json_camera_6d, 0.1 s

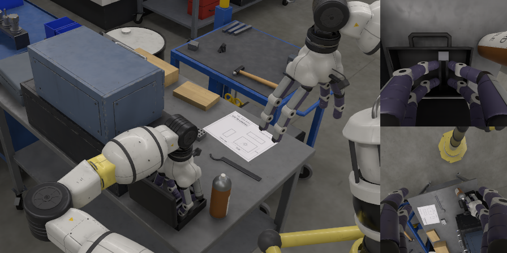R 327 -25 1307, -5 78 63, -86 29 -42, 202, tips 29 -117 235, 29 116 235, -29 116 235, -29 -116 235. L -47 276 1628, -5 78 62, 76 43 -48, 24, tips 29 24 233, 29 -25 233, -29 -25 233, -29 25 233. Camera 1269, 5 -78 -63
{"right": {"position": [0.327, -0.025, 1.307], "rotation": [0.510, 0.560, -0.653, -0.859, 0.288, -0.423], "gripper": 0.202, "thumb": [0.029, -0.117, 0.235], "index": [0.029, 0.116, 0.235], "middle": [-0.029, 0.116, 0.235], "ring": [-0.029, -0.116, 0.235]}, "left": {"position": [-0.047, 0.276, 1.628], "rotation": [0.644, -0.451, 0.618, 0.763, 0.433, -0.479], "gripper": 0.024, "thumb": [0.029, 0.024, 0.233], "index": [0.029, -0.025, 0.233], "middle": [-0.029, -0.025, 0.233], "ring": [-0.029, 0.025, 0.233]}}

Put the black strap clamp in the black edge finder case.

{"right": {"position": [0.327, -0.024, 1.307], "rotation": [0.509, 0.560, -0.654, -0.859, 0.288, -0.423], "gripper": 0.202, "thumb": [0.029, -0.117, 0.235], "index": [0.029, 0.116, 0.235], "middle": [-0.029, 0.116, 0.235], "ring": [-0.029, -0.116, 0.235]}, "left": {"position": [-0.047, 0.278, 1.629], "rotation": [0.645, -0.454, 0.615, 0.763, 0.434, -0.479], "gripper": 0.009, "thumb": [0.029, 0.010, 0.228], "index": [0.029, -0.005, 0.226], "middle": [-0.029, -0.005, 0.226], "ring": [-0.029, 0.005, 0.226]}}
